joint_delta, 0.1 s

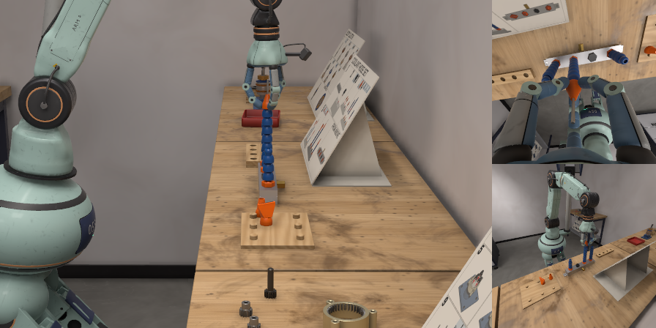R joints -5 11 93 -1 65 136, 469 37 1061, 3 0 -100, -65 -76 -2, 18, tips 0 -17 146, 14 8 145, -16 9 144. Torso joints 234. Base. Camera 405 -1854 1410, 1 97 -25, 100 -1 0

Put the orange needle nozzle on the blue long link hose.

R500501498500504500485t500517491i478487486m520488488 B500500500
